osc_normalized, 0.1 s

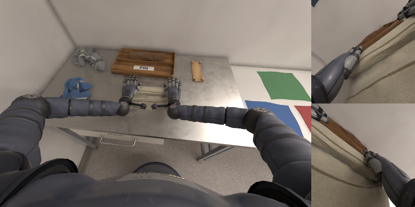R 595 -37 845, 52 1 -86, 86 2 52, 29, tips 54 104 74, 27 144 97, 4 153 102, -18 145 97, -40 121 87. L 588 188 845, 52 1 -85, -85 -3 -52, 28, tips 56 -104 74, 27 -143 97, 4 -150 106, -17 -144 98, -40 -123 85. Base. Head 6 57. Camera 119 7 1466, 54 5 -84, 10 -100 0

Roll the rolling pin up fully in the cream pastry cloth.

[-0.021, 0.000, 0.002, 0.000, 0.000, 0.000, 0.38, 0.000, 0.000, 0.000, 0.000, 0.000, 0.000, 0.000, 0.000, 0.000, 0.000, 0.000, 0.000, 0.000, 0.000, 0.000, -0.022, 0.000, -0.004, 0.000, 0.000, 0.000, 0.41, 0.000, 0.000, 0.000, 0.000, 0.000, 0.000, 0.000, 0.000, 0.000, 0.000, 0.000, 0.000, 0.000, 0.000, 0.000, 0.000, 0.000, 0.000, 0.000, 0.000]
